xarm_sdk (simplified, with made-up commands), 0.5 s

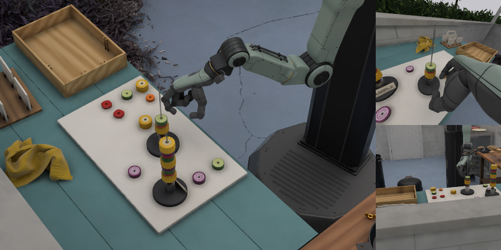R 559 -241 870, 40 14 -90, 34 -94 0, 25, tips 22 25 129, 22 86 131, 8 53 81, -14 51 72. Camera 1543 618 2275, -51 -43 -74, -64 77 -1
arm.set_servo_cartesian([558.8, -240.6, 869.6, 179.8, -25.3, 20.0])
arm.set_gripper_position(186)
arm.move_thumb(22.2, 25.5, 129.0)
arm.move_index(22.2, 86.1, 130.9)
arm.move_middle(7.8, 53.4, 81.2)
arm.move_ring(-13.6, 50.5, 71.8)

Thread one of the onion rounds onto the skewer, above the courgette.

arm.set_servo_cartesian([594.7, -144.9, 828.2, 180.2, -24.7, 19.9])
arm.set_gripper_position(265)
arm.move_thumb(17.8, 18.6, 137.0)
arm.move_index(20.4, 94.6, 137.9)
arm.move_middle(7.8, 52.5, 88.6)
arm.move_ring(-13.6, 48.9, 78.6)
